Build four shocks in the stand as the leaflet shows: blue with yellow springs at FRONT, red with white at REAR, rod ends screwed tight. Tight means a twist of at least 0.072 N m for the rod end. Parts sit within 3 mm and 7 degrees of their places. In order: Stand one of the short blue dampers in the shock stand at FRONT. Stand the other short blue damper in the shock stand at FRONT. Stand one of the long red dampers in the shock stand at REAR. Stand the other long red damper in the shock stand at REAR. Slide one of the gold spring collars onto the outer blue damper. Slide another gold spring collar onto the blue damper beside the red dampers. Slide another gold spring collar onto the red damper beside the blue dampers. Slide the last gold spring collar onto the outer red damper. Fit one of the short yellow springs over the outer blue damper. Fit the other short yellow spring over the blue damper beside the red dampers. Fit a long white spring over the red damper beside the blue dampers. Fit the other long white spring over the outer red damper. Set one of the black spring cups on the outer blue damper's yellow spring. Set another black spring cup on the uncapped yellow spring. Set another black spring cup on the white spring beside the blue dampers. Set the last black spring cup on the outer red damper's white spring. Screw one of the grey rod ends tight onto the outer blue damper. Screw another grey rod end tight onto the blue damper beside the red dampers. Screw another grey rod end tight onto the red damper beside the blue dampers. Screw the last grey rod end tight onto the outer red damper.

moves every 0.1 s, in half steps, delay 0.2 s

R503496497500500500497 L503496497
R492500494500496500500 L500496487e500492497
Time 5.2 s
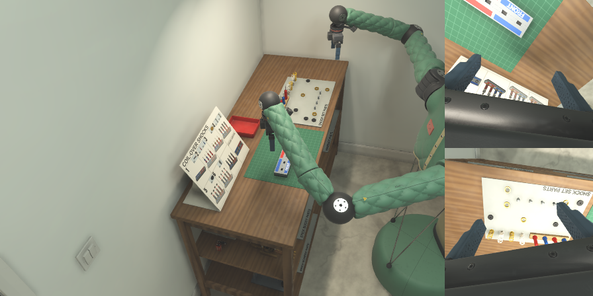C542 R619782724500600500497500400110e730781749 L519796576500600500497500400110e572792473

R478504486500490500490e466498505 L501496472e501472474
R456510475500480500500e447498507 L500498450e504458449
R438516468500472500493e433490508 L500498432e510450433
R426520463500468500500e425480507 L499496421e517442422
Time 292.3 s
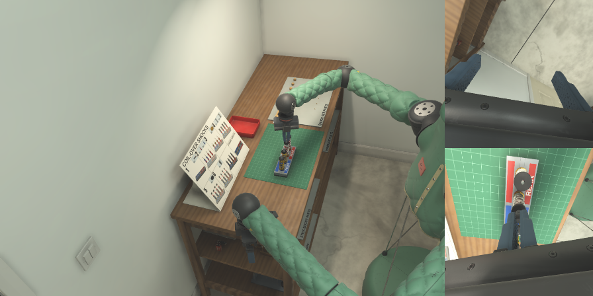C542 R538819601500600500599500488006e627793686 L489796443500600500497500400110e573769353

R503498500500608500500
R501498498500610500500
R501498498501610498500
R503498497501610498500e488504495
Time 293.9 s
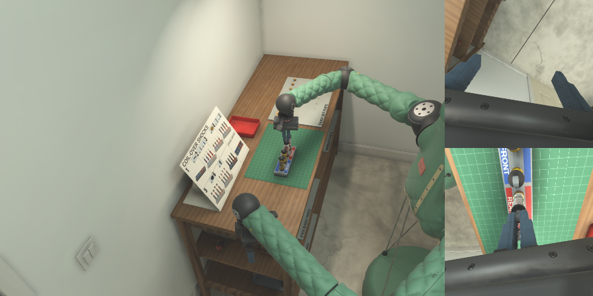C542 R538819601500600500405500531006e627795685 L488796443500600500497500400110e573769353

hold
hold
R503498497500498500516
hold
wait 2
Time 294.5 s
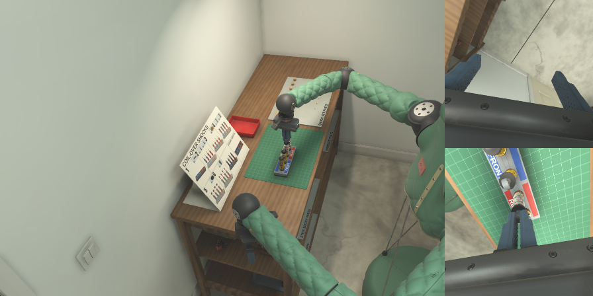C542 R538819601500600500412500548006e627796685 L488796443500600500497500400110e573769353

R501496498500500500500
hold
R501494498500474500500
R503494497500430500500e491500495
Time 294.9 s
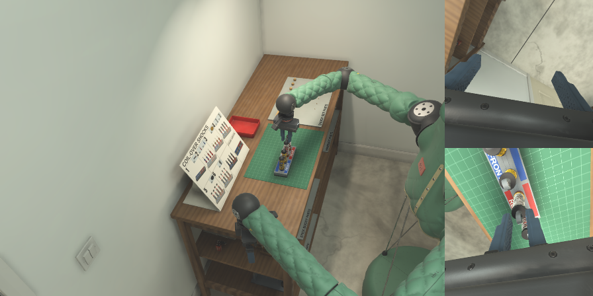C542 R538819601500600500412500548022e627796685 L488796443500600500497500400110e573769353

R503496497500402500500
R503498500500394500500
R503498500500394500500
R501496498500390500500e490502497
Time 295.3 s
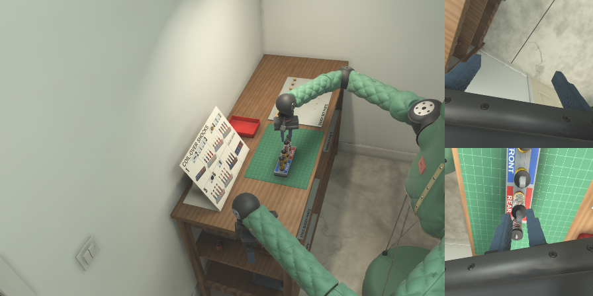C542 R538819601500600500400500495022e627795685 L489796443500600500497500400110e573768353

R503496497500390500500
R503496497500392500500
R501496498500392500500
R501498498500390500500e491498498
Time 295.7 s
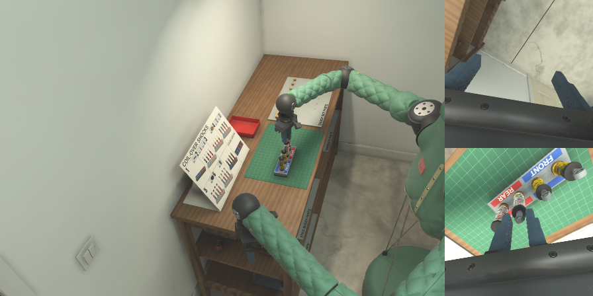C542 R538819601500600500436500423022e627794685 L488796443500600500497500400110e573769353

R501498498499390502500
R501496498499390502500
R504496498502392501500
R503496497502390501500
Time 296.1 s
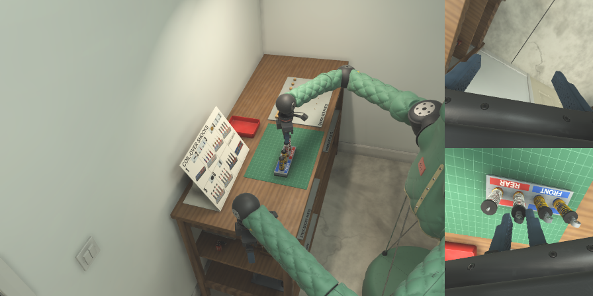C542 R538819601500600499515499401022e628793686 L488796443500600500497500400110e573769353

R501496498500392500500
R501496498500390500500
R501496498502392501500e488496495
R503496497502390501500
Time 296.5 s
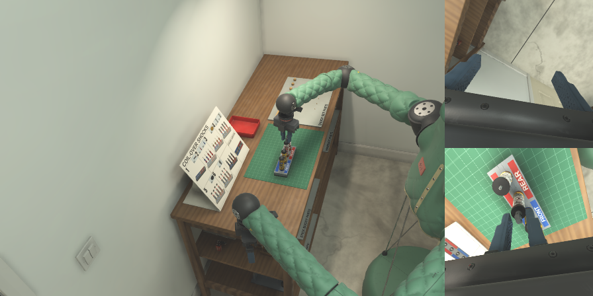C542 R538819601500600499583500445022e627794685 L488796443500600500497500400110e573769353

R504496498500392500500
R503498500500390500500
R501498498500394500500
R501496498500394500500
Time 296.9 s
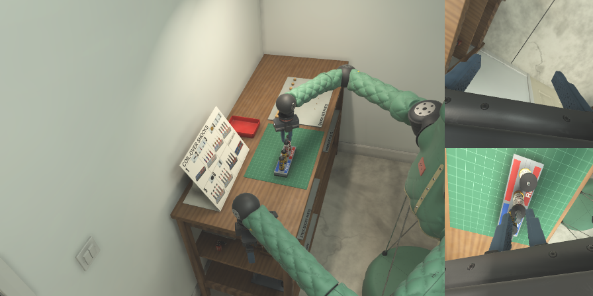C542 R538819601500600500599500516022e628793686 L488796443500600500497500400110e573769353

R501496498502392501500e491502495
R503496497502392501500
R503496497500390500500
R503498497500390500500
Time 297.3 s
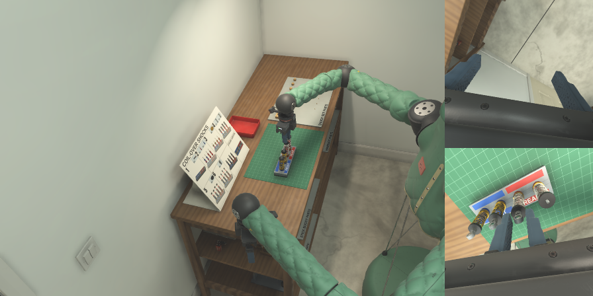C542 R538819601500600500547500588022e627793686 L488796443500600500497500400110e573769353

R501496498500390500500
R501496498500390500500e491500498
R501496498500416500500
R503496500500460500500
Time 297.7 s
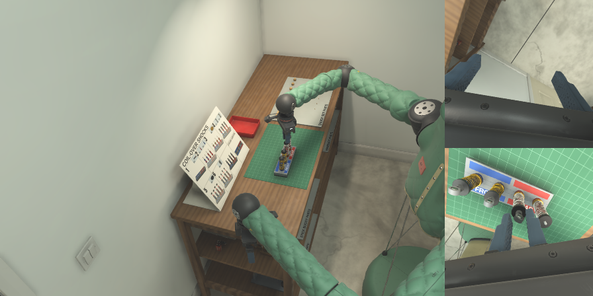C542 R538819601500600500465500594022e627793685 L488796443500600500497500400110e573769353

hold
hold
R503496497499500502478
hold
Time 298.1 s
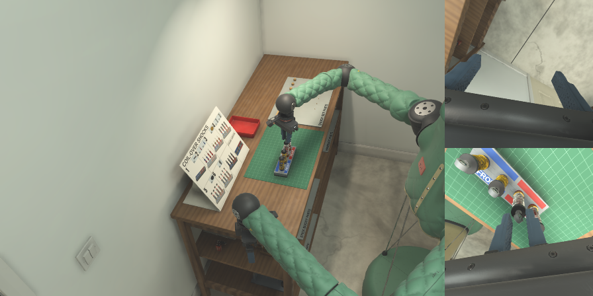C542 R538819601500600500441500580022e628792686 L488796443500600500497500400110e573769353

hold
hold
hold
hold
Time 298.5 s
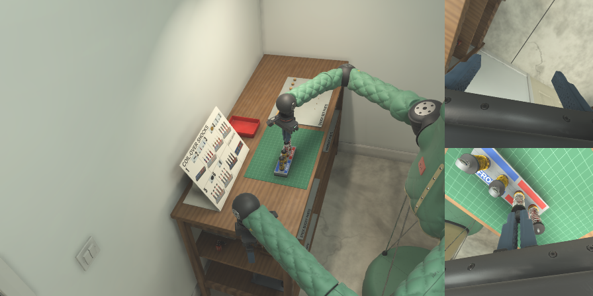C542 R538819601500600500441500580006e628792686 L488796443500600500497500400110e573769353

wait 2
R501496498500546500500
R501496498500592500500
R503496497500606500500
R503496497500606500500e488504495
R501496498500608500500
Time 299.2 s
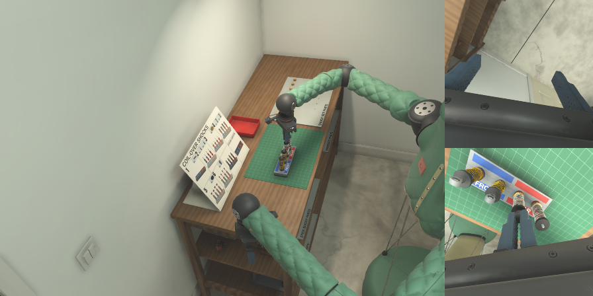C542 R538819601500600500472500596006e628792686 L488796443500600500497500400110e573769353

R501496498500608500500
R501496498500610500500
R503496497500610500500
R503496497500608500500e490504494
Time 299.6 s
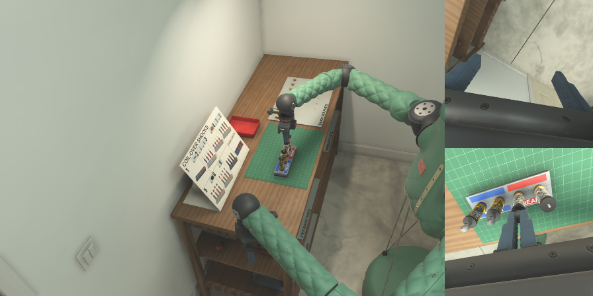C542 R538819601500600500541500591006e628793686 L488796443500600500497500400110e573769353

R501496498500608500500
R503496500500608500500
R503498500500606500500
R501498498500606500500e487504494
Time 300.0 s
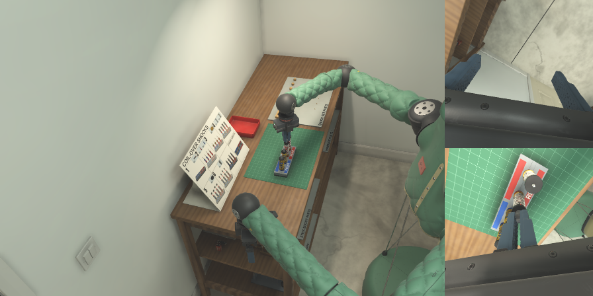C542 R538819601500600500598500520006e628793686 L488796443500600500497500400110e573768353

R501498498501610498500
R501496498501608498500
R503496497500606500500
R504496498500606500500
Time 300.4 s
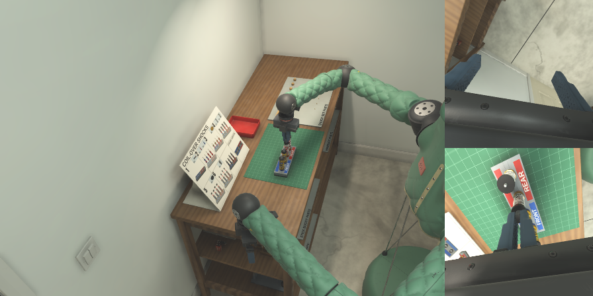C542 R538819601500600500581500442006e627793686 L489796443500600500497500400110e573769353

R504496498500608500500
R501496498500608500500e488502495
R501496498501610498500
R503496497500608500500
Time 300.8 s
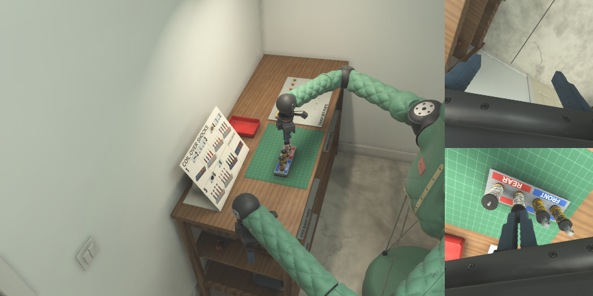C542 R538819601500600500514500401006e628794685 L488796443500600500497500400110e573769353

R504496498500606500500
R503496500498606499500
R501496498498608499500
R503496497500608500500e488506492
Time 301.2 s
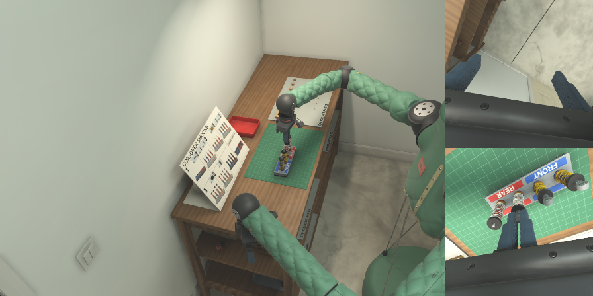C542 R538819601500600500435500424006e627794685 L488796443500600500497500400110e573769353

R503496497500608500500
R503496497500608500500
R503496497500602500500
R503496497500564500500
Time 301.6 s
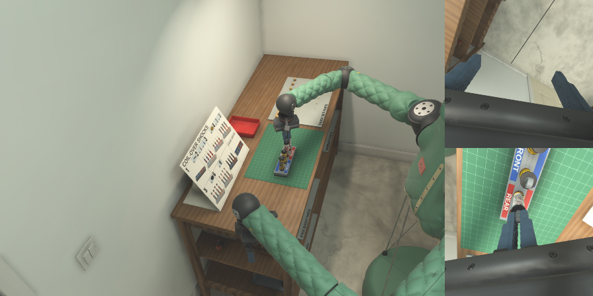C542 R538819601500600500401500485006e627795685 L488796443500600500497500400110e573769353

hold
hold
hold
R501496498500502500524
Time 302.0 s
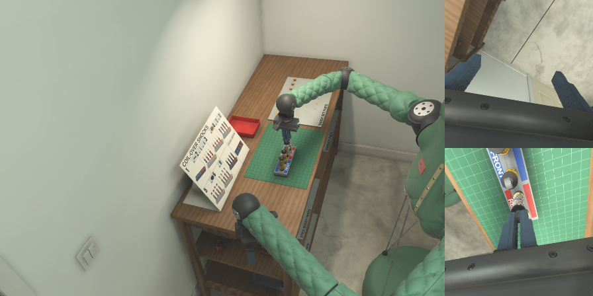C542 R538819601500600500409500542006e627796685 L488796443500600500497500400110e573769353

hold
hold
hold
hold
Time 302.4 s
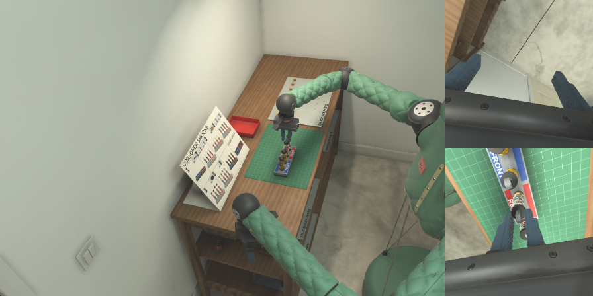C542 R538819601500600500410500543029e627796685 L488796443500600500497500400110e573769353

hold
R506480502500496500500
R509466508500492500500e494486500
R515468523500482500500
R523480538500472500500
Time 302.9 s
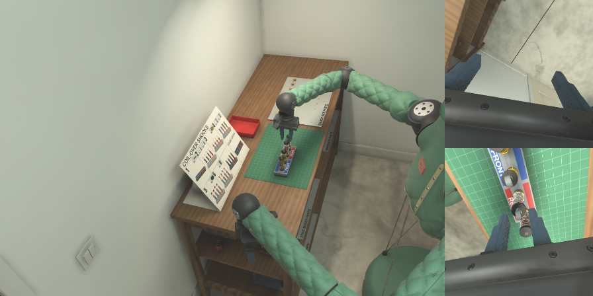C542 R539817602500600500409500541030e627795685 L488796443500600500497500400110e573769353

R526492546500468500500
R528498550500464500500
R528504550500464500500
R527504549500464500500
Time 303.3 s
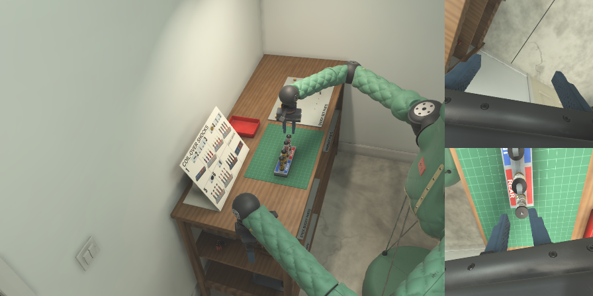C542 R543814610500600500402500520030e635790689 L489796443500600500497500400110e573769353

R527504549500462500500
R528506547500462500500
R529504549500464500500
R530504552502464501500
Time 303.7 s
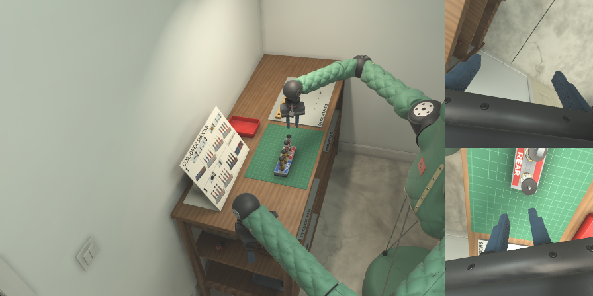C542 R549816622500600500400500492030e648786693 L488796443500600500497500400110e573769353

R528504550502464501500
R528504550500462500500
R528504550501464498500
R528506550501464498500
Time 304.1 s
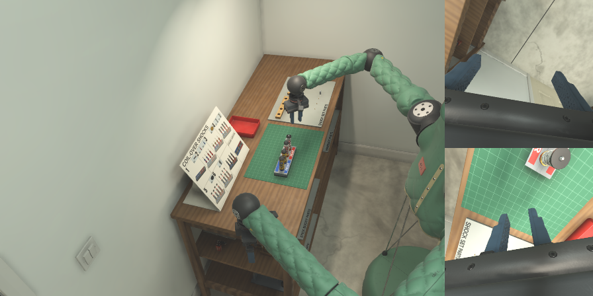C542 R555817633499600500407499464030e662780696 L489796443500600500497500400110e573769353

R529506549500464500500
R529504549500462500500
R530504552500462500500
R528504550500464500500
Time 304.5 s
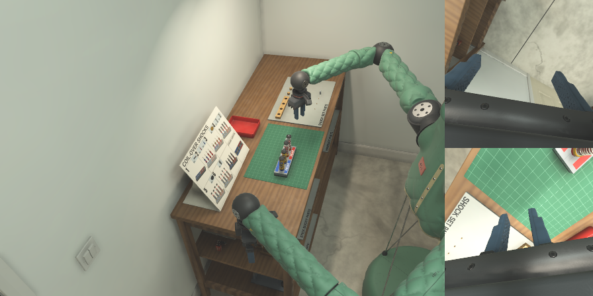C542 R561820645500600500420500440030e674774698 L488796443500600500497500400110e573769353

R528504547502464501500
R527506549502462501500
R528504550500462500500
R529504549500464500500
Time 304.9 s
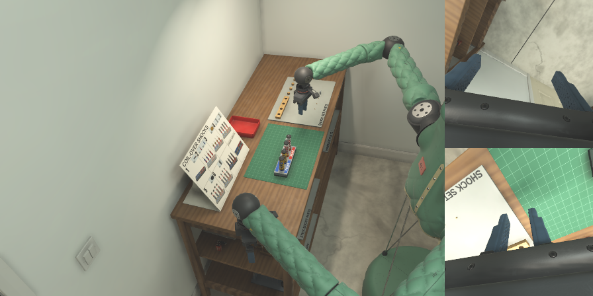C542 R566821656500600500441500419030e685766697 L488796443500600500497500400110e573769353

R528504550500464500500
R528504550500464500500
R528504547502464501500e524492497
R529506549502464501500
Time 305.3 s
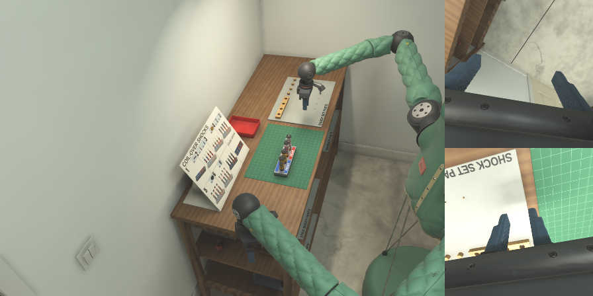C542 R572823668500600499466499406030e695760696 L489796443500600500497500400110e573769353

R528504550500462500500
R528506550501462498500
R527504549502464501500
R528504550500464500500
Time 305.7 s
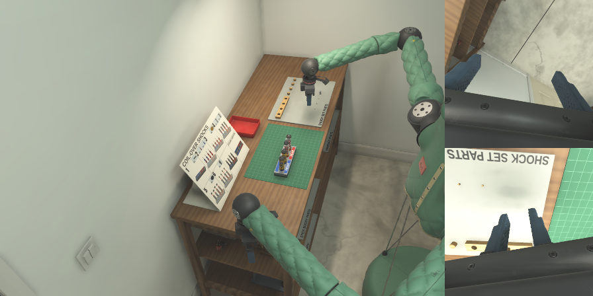C542 R578825679500600499494499400030e703755695 L489796443500600500497500400110e573769353

R531504550501464498500
R529504549502464501500
R528504550502462501500
R528504550500462500500
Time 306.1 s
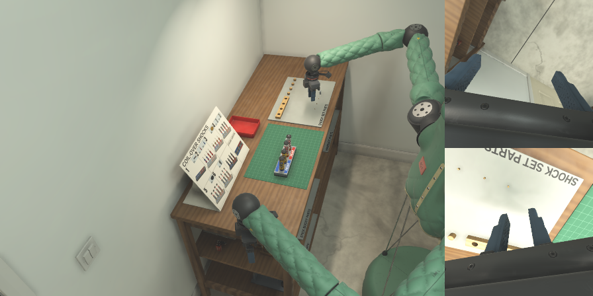C542 R584827690500600500522500402030e708751693 L488796443500600500497500400110e573769353

R528504547500464500500
R528504547500464500500
R527504549503464500500e506506500
R528504550503464500500
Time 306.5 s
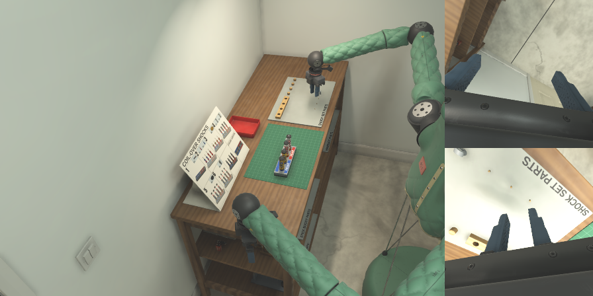C542 R589829701500600499546500411030e714748691 L488796443500600500497500400110e573769353

R530506552500462500500
R528504550500464500500
R529506549500464500500
R528510547502464501500
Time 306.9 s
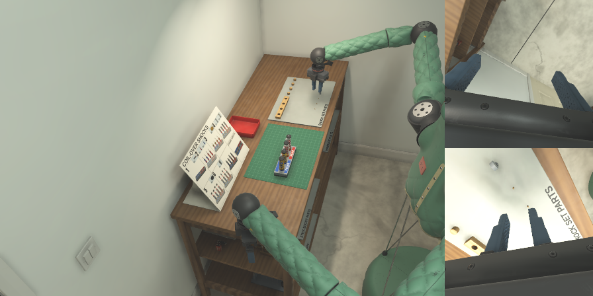C542 R596831714500600500572500430030e717748690 L488796443500600500497500400110e573769353

R528516550502462501500
R526520546500466500500
R520526535500474500500
R514530520503484500500
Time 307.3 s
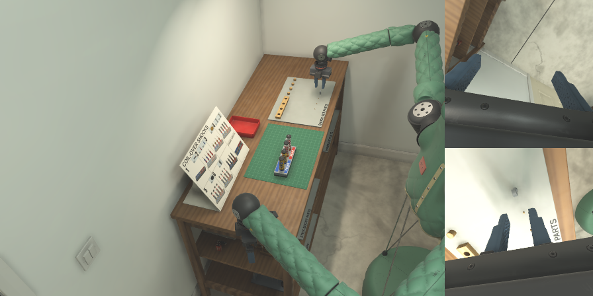C542 R601835725500600499588500453030e719747689 L489796443500600500497500400110e573769353

R508518509503492500500
hold
hold
hold
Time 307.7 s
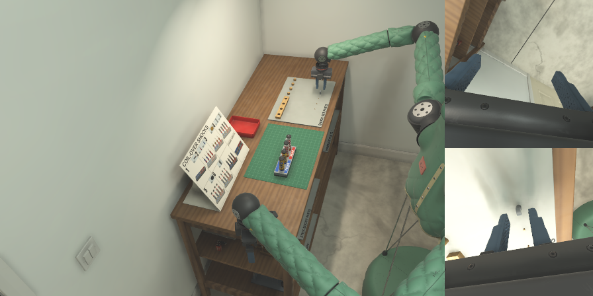C542 R604840729500600500593500463030e719748689 L488796443500600500497500400110e573769353

R501512498
R500528497
R500530497
R503520497500502500500
R503508497
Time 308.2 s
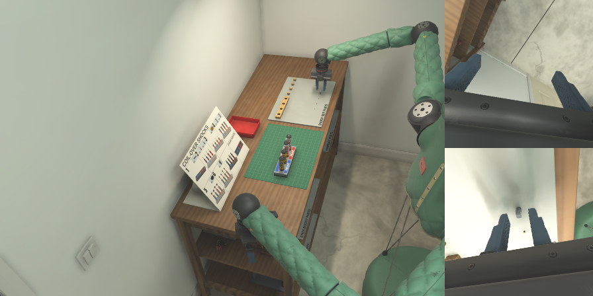C542 R604843729500600500593500463030e718748690 L489796443500600500497500400110e573769353

hold
hold
R503496497500500500470
hold
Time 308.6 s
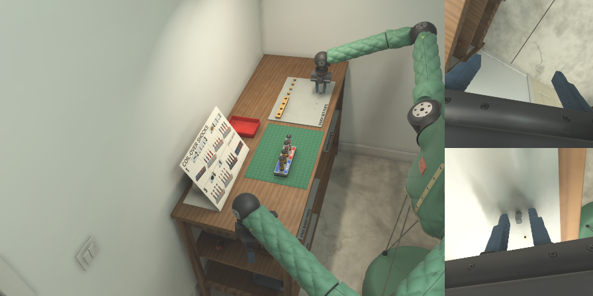C542 R604846729500600500592500462030e717748690 L489796443500600500497500400110e573769353

R501498498
hold
hold
hold
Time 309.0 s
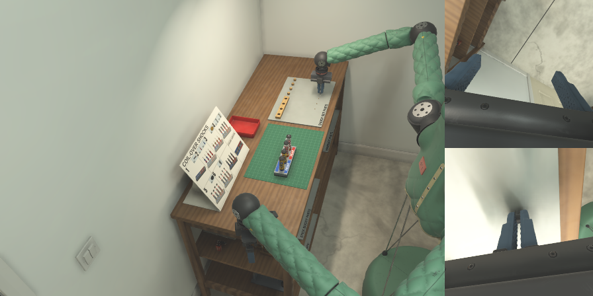C542 R604847729500600500592500462006e717748690 L488796443500600500497500400110e573769353

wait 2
R501478496e497510503
R498462490
R491458477500504500500
R484462463500508500500
R477468454500510500500
